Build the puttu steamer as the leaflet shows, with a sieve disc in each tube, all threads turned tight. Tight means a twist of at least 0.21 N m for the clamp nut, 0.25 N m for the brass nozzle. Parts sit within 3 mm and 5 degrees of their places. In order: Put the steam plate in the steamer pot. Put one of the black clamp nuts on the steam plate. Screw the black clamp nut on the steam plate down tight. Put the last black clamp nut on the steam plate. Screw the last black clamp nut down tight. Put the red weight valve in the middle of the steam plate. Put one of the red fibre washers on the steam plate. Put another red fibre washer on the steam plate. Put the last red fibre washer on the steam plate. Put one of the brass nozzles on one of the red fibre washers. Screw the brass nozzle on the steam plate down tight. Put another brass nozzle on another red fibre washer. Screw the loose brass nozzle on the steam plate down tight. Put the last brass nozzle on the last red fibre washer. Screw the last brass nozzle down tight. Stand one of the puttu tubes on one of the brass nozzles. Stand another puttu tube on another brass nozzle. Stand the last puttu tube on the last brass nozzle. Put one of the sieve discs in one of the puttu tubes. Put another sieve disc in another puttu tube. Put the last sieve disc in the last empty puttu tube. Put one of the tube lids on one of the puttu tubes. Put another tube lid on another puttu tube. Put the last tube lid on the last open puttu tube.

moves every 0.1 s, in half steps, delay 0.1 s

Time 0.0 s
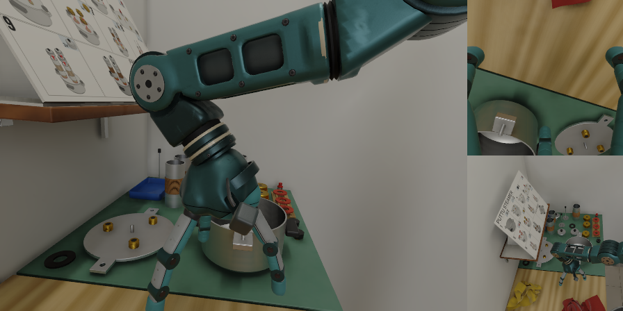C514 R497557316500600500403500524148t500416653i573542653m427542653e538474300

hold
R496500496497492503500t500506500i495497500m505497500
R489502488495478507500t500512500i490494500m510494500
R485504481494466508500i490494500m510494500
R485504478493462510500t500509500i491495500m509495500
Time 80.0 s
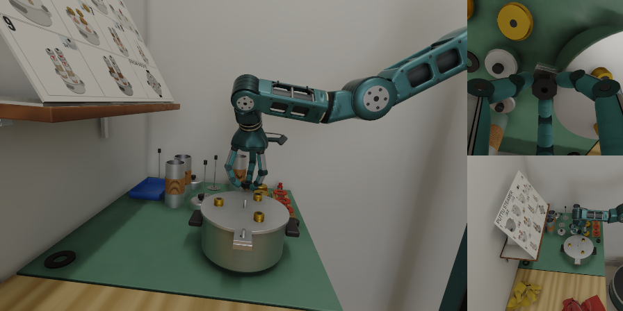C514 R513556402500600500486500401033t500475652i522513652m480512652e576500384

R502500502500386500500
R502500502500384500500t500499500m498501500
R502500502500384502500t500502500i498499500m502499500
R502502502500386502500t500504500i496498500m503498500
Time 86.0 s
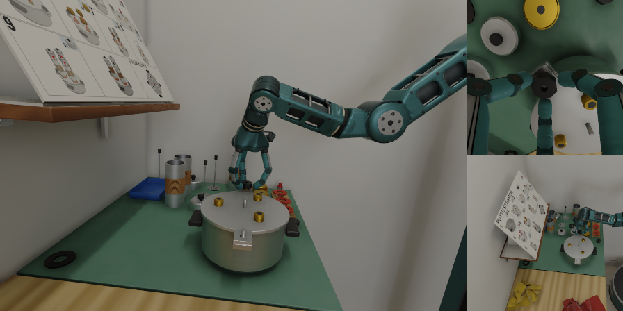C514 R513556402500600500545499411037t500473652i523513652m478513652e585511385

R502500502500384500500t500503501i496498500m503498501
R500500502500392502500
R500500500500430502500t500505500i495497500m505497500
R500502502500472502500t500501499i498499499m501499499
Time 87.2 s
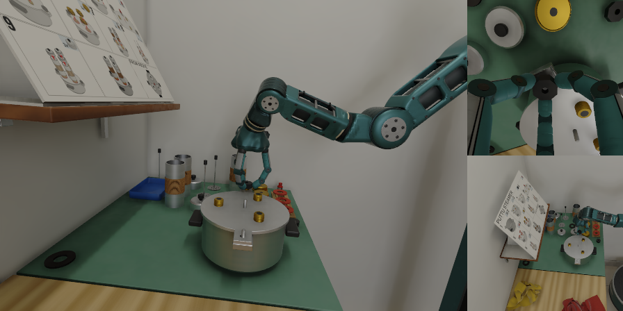C514 R513556402500600499528500404026t500478651i519511652m483510651e583508385

R500498498502618500500t500511495i484491492m514492492
R500498498500610498500t500508497i488493495m511494495
R500498498500572498500t500503499i496498498m504498498
R500498498500530498500t500499500i501500500m499500500
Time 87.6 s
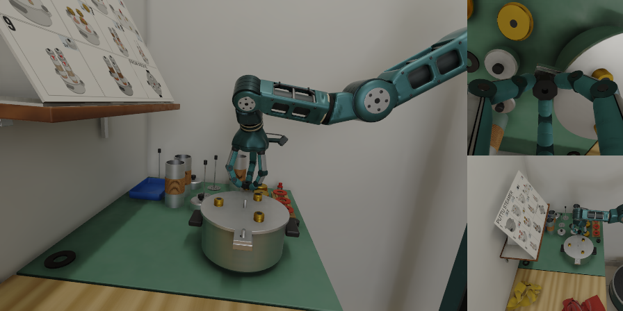C514 R513556402500600500459500409026t500478652i519511652m483510651e572494385

Rt500499500i501501500m499501500
R500498498500492500500t500498500i502501500m498501500
R500500498500452500500t500498500i502501500m498501500
R500500498500412500500t500497500i503501500m497501500
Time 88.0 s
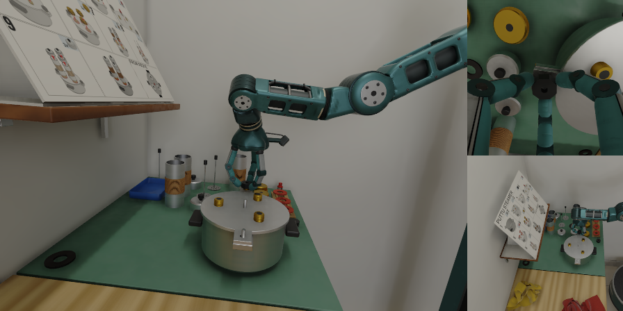C514 R513556402500600500468500405032t500475652i521512652m480511652e573496384

R502500500500390500500t500498499
R502500502500386500500
R503502504500384500500t500499500i501501500m498501500
R502502502500384502500t500501501i498499500m501499501
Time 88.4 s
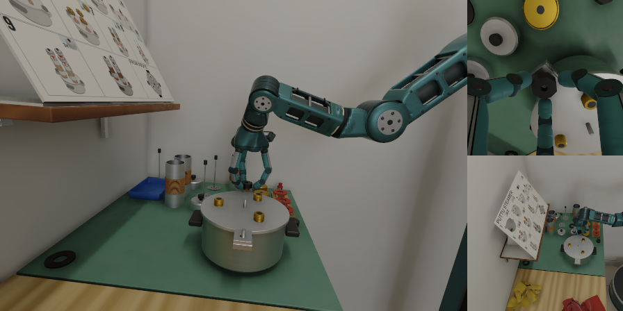C514 R513556402501600499545499411036t500473651i523513652m478512652e585510385

R502500502500384502500t500506501i496498500m503498501
R500500502500392502500t500503501
R498500502500430502500t500504500i496498500m504498500
Ri497498499m503498499
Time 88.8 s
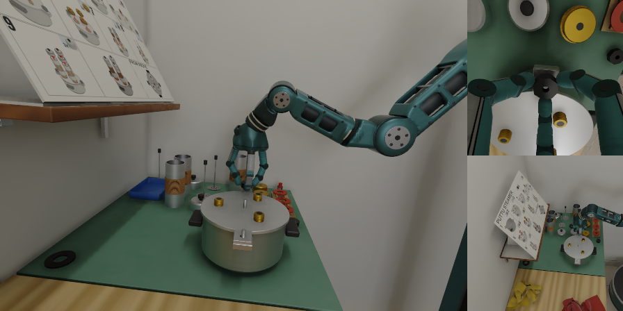C514 R513556402500600500592500461030t500476653i521512653m481511653e593516389

R500500500500496500500t500506497i491495496m508496496
R500500500500508500500t500506497i491495495m509495495
R502500500500546498500t500505498i492495496m507496496
R502500500500588498500t500506498i491495496m508495496
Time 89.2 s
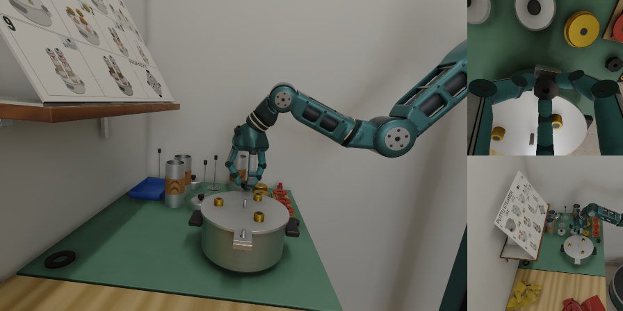C514 R513556402500600500588500452027t500478651i520511652m482510652e592516388

R500500498500610500500t500507497i489494495m510494495
R500500498502616500500t500509496i488493494m512493494
R500498498502618500500t500510496i486492493m513492493
R500498498502618500500t500511495i485491492m514492492
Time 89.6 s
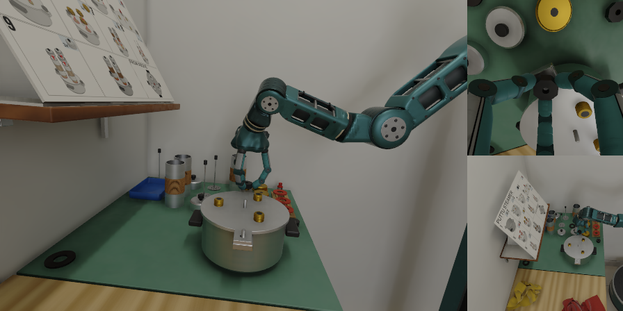C514 R513556402500600500528500404026t500479651i519511652m483510651e583508385

R499498496500618500500
R500498498500610498500m514492493
R500496498502572498500
hold
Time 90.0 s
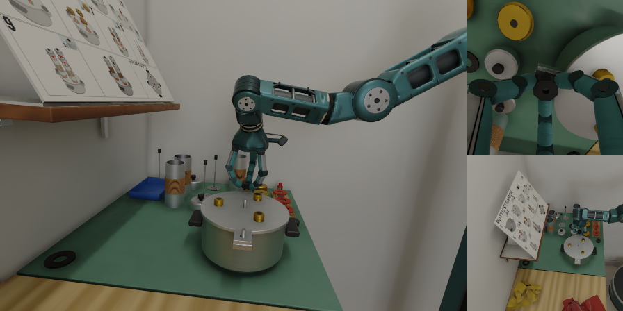C514 R513556402500600500459500409025t500479651i519511651m483510651e572494385

hold
hold
R500498498498502500500t500505498i492496497m507496497
Rt500499500i499500500m501500500
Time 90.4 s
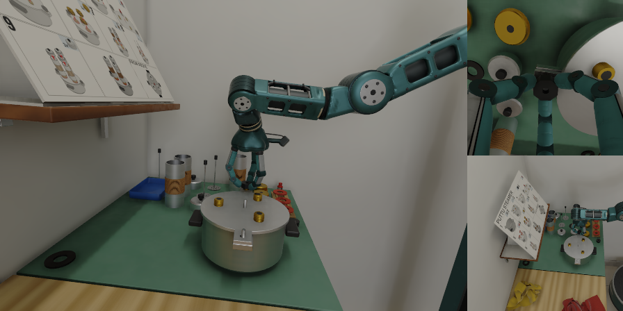C514 R513556402500600500456500410026t500479651i519511652m483510651e571493385

R499498496500500500500i501500500m499500500
R499498496500492500500t500499500i501501500m499501500
R500500498500462500500t500499500i502501500m498501500
R500500500500428500500t500499500i502501500m498501500
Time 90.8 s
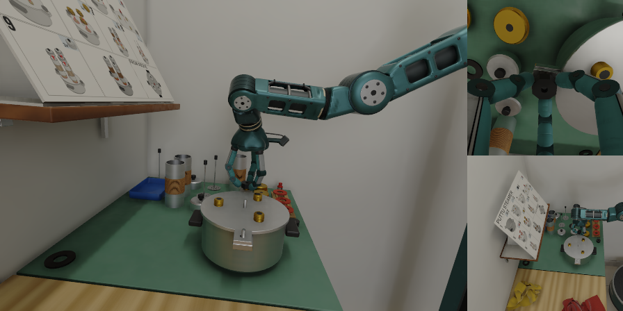C514 R513556402500600500465500406030t500475652i521512652m481511652e573496385

R502500500500410500500t500499499i502501500m498501500
R502500500500408500500t500498499
R502502502500406500500t500499500i501501500m497502500
R500500502500406500500t500498501i501501500m497502500
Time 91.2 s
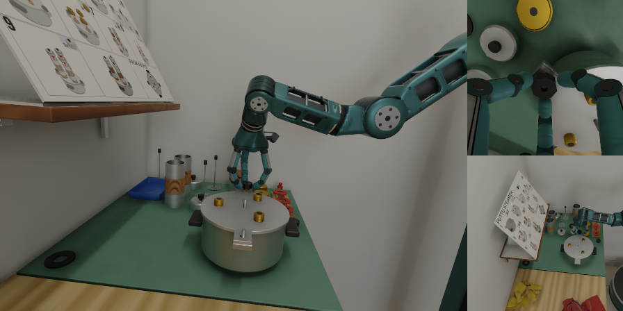C514 R513556402500600500529500404034t500474651i523513652m479512652e583508384

R500500502500406500500i502501500
R502500500500408502500t500501501i498499501m502499501
R502502502500408502500t500504500i496498500
R502500502500414500500m504498500
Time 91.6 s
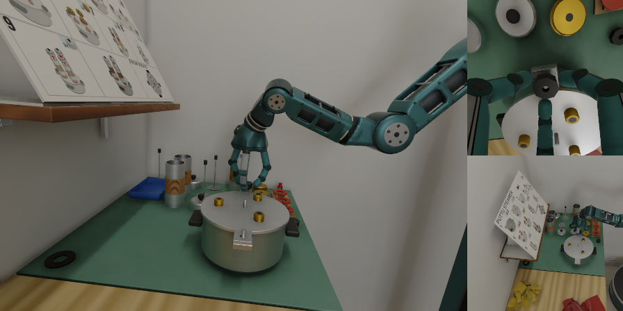C514 R513556402500600500582500442034t500474652i522513653m478513653e591515387

R500500502500444500500t500505500i495497500m505497500
Rt500501500i499499499m502499499
R500502500498496500500t500504498i493496497m506496497
R500502500500506500500t500507496i489494494m510494494
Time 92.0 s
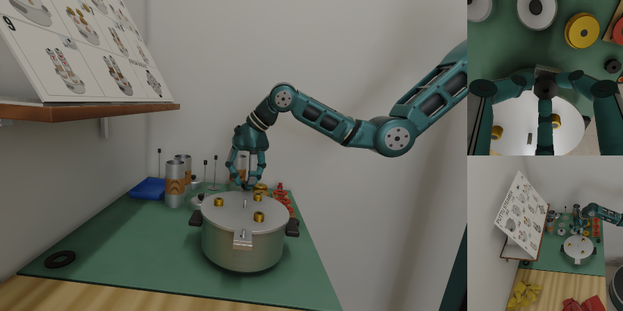C514 R513556402500600500594500465028t500477652i520512652m482511652e593516389

R500500500500538500500t500508497i489493495
R500500498500570500500
R500500498500590500500t500507497i489494495m510494496
R500498498500594500500
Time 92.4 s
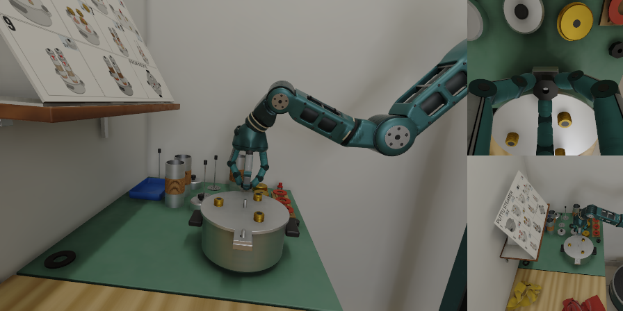C514 R513556402500600500572500430026t500478652i519511652m482510651e590514386

R500500498500594500500t500509496i487493494m511494495
R500500498502594500500t500510496i486492493m513493494
R500498498502594498500t500511496i485491493m513492493
R500498498500594498500
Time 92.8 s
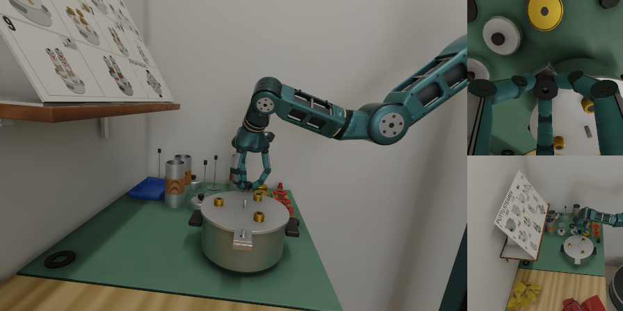C514 R513556402499600500514500401025t500478651i519511652m483510652e581506384

R500498498500594498500
R500498498500588500500t500508497i489493495m510494495
R500498498500558500500t500503499i496498499m504498499
Rt500499500i501500500m499500500
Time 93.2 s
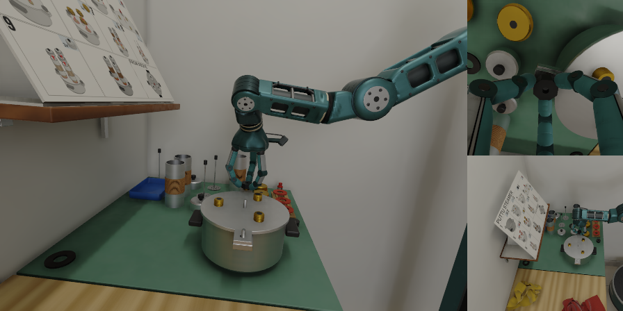C514 R513556402499600501458500409026t500478652i519511652m483510652e572494385

Rt500499500m499501500
R500500498500492498500t500498500i501501500m498501500
R500500498500454498500t500498500i502501500m498501500
R500500498500412500500t500497499i503502499m497502499
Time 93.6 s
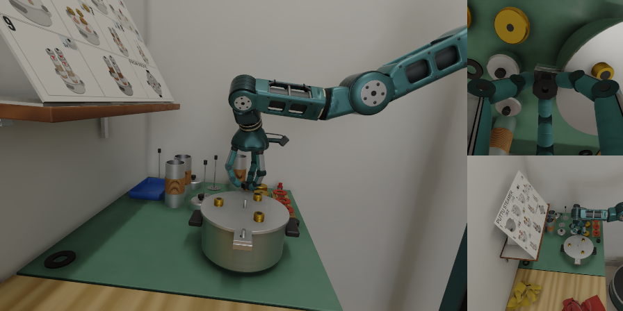C514 R513556402500600500468500405031t500475652i521512652m480511652e573496384

R502502498500390500500
R504500501500386500500t500498500i502501500m497502500
R502500502500384500500i502501501m497502501
R502500502500384502500t500500501i499500501m500500501
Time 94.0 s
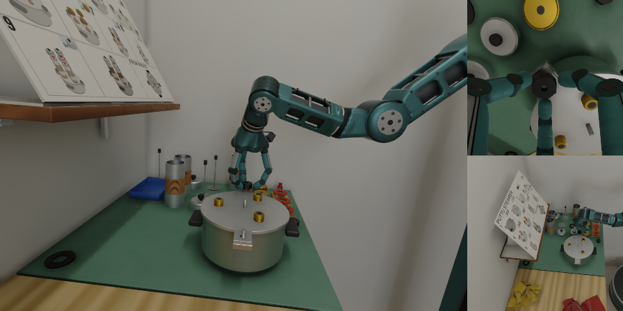C514 R513556402501600500545500411037t500473652i523514652m477513652e585510385

R500502502500384502500t500503501i497498501m503499501
R500500502500392500500t500504500i496498500
R500500502500430500500t500505500i495497500m504498500
Rt500505500i495497500m504498500
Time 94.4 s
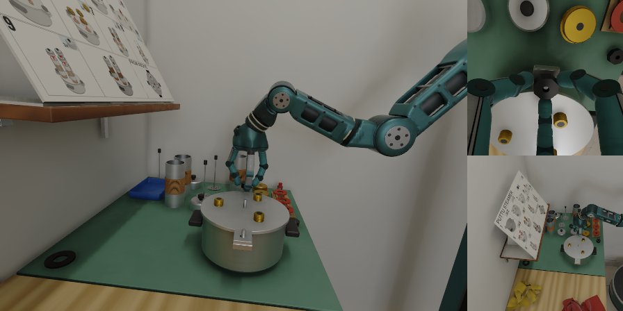C514 R513556402500600501592500461031t500476652i521512653m480512653e592516389

R500502500498496500500t500503499i495497498m504498498
R500502500498508500500t500506497i491495495m508495496
R502502500500542500500t500507496i489493494m510494495
R500500498500574500500
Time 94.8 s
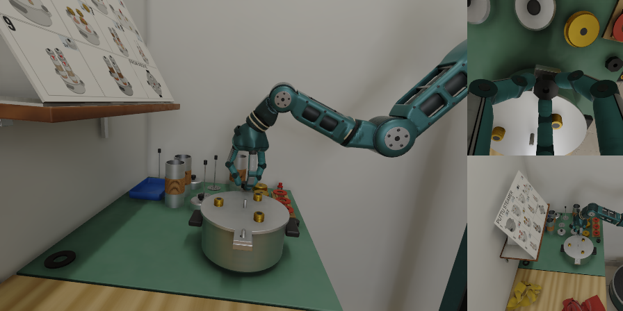C514 R513556402500600500588500453026t500478652i519511652m482510652e592516388

R500498498500562500500m509495496
Rt500508497i488493494m510494495
R500498500502506500500t500509496i486492493m511493494
Rt500511495i485491492m513493493
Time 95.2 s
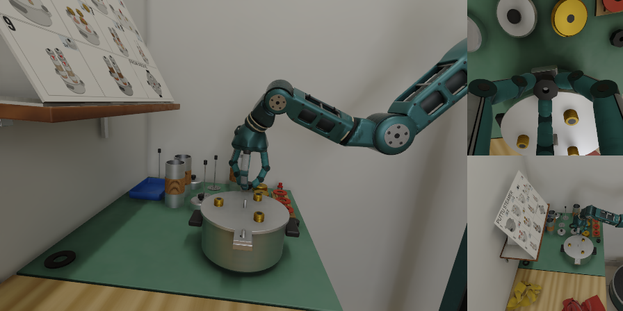C514 R513556402500600500572500431026t500479651i519511652m482510651e590514386

hold
Rt500513494i481489490m516490491
Rt500522488i471483480m527484482
R500498498500502500500t500526485i466480474m532482476
R500498498500516500500t500526485
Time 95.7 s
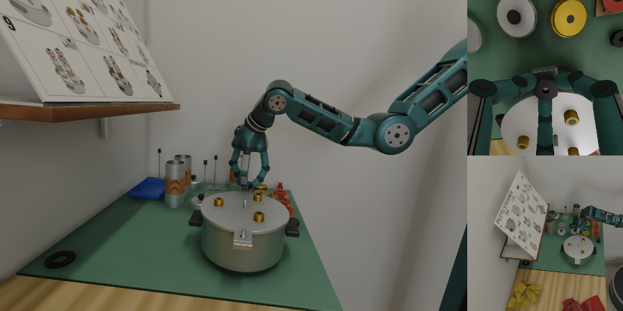C514 R513556402500600500572500431024t500479651i518511652m483510651e590514386

R502498498500528500500i466480474
R502498500500536500500
R502498498500538500500i466480474
R502498498500538500500
